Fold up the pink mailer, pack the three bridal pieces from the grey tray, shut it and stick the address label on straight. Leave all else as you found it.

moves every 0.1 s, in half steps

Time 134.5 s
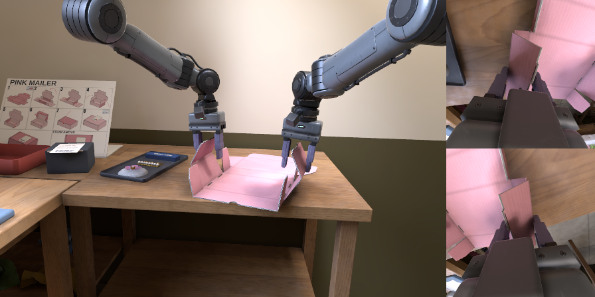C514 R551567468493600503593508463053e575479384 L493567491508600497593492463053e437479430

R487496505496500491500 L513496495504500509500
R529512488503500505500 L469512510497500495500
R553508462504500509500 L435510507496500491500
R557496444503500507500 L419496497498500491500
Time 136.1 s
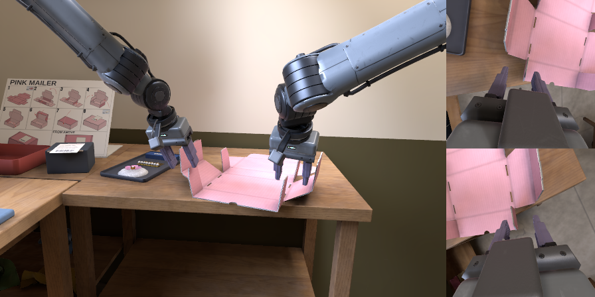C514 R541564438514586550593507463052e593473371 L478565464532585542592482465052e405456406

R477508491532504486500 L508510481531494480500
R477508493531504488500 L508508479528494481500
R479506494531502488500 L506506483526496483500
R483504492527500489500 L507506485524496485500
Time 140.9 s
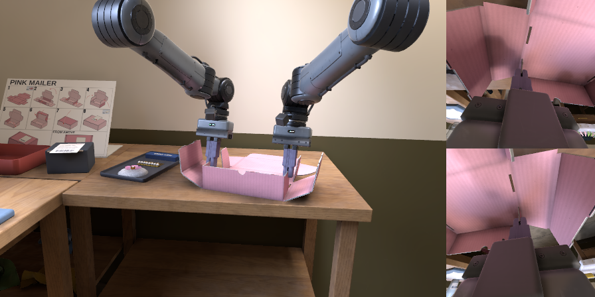C514 R545572464491597479593500463003e564481395 L494572485491597479593500463002e451481429

R503512507
L502506502
hold
R502506502504500499540
R502506502504500499540
R504504503505500497540
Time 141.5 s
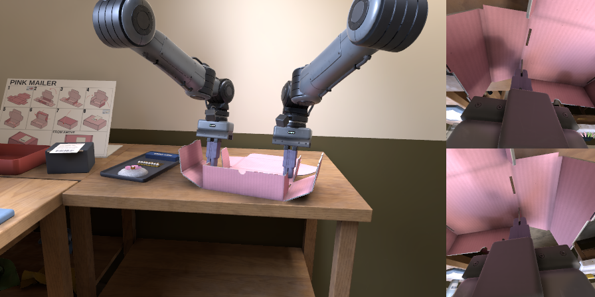C514 R545572465491597479593500463002e564481395 L494572485492597479593500463002e452481430

R504504503505500497540
R504498503505498497540
R502478502507488497540
R502458502509474496540
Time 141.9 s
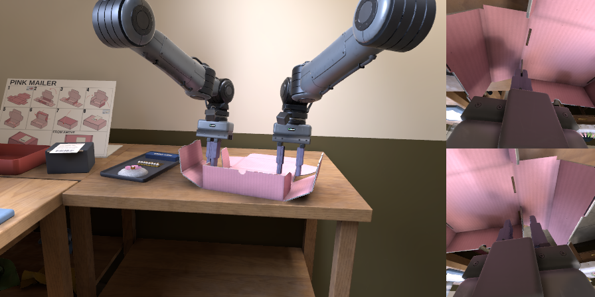C514 R546569465495598482595500470042e566481394 L494572485492597479593500463002e451481430

R504458501511456494533
R505468503512442490500
R505482505515434489500
R503492505514432491500
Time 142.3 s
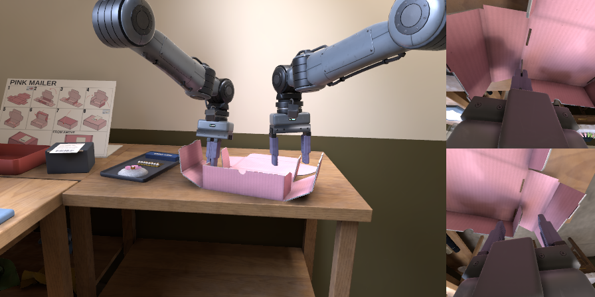C514 R547563466508599493599493515072e581481393 L494572485492597479593500463002e451481430

R503496505514432491500
R503494507516432491500
R503494505514432491500
R499494504514432491500
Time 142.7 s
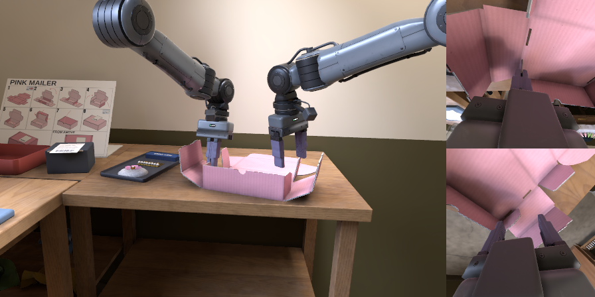C514 R547562467515598511577482561072e599478401 L494572485492597479593500463002e451481430

R499496506514432491500
R499496504514434493500
R500496502511446494500
R498498502508460493500
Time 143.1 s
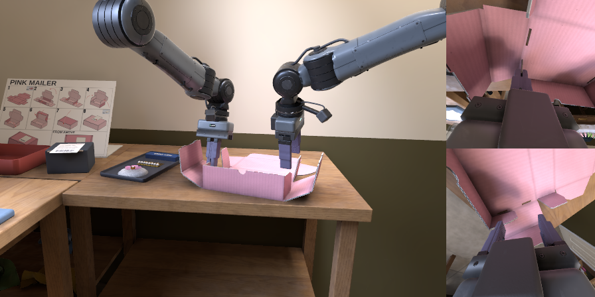C514 R547561468513595527541470586072e613472414 L495572485492597479593500463002e451481430

R498510502505478497500
R500522500
R500524498
R500520500
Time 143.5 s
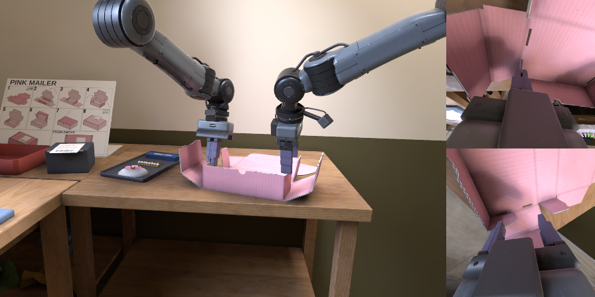C514 R546564468512595529535469588071e614471418 L495572485492597479593500463002e451481430

R500518498500500500500
hold
hold
L500502500504500499534
